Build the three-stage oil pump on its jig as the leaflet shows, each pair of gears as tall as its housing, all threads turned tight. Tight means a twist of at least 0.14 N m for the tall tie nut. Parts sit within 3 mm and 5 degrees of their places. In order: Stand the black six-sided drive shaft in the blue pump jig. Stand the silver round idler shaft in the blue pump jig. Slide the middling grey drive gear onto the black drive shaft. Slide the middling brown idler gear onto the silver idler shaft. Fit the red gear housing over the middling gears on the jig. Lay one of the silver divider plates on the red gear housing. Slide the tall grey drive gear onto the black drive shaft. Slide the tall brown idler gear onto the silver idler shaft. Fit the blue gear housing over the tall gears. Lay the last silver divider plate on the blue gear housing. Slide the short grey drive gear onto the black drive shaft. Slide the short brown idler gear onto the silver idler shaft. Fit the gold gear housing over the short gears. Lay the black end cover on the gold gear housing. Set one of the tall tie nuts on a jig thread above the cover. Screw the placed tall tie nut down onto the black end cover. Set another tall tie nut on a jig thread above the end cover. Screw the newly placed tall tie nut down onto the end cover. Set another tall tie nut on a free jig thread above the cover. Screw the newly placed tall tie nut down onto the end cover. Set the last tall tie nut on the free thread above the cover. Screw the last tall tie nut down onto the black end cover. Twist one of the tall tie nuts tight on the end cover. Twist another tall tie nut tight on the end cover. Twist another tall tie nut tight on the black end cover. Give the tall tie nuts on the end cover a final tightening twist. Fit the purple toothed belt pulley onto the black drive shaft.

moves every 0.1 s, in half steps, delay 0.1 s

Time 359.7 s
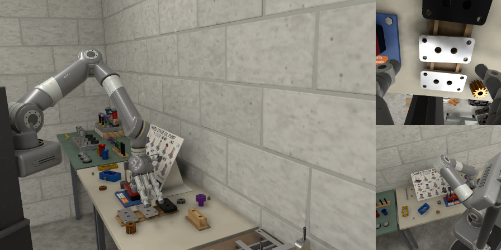C512 R452639572499600500551500414125t500425676i530623658m500573678r470622659e398505623

R504500499500500498500
hold
hold
hold
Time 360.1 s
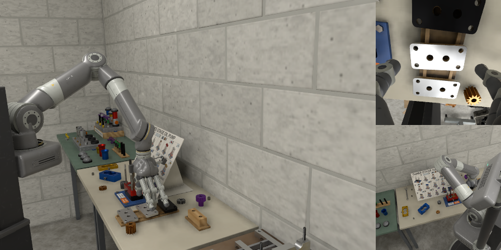C512 R455641571500600500551500414125t500425676i530623658m500573678r470622659e401507623

R500514500
R500530500
R500538500
R500536500500502500500
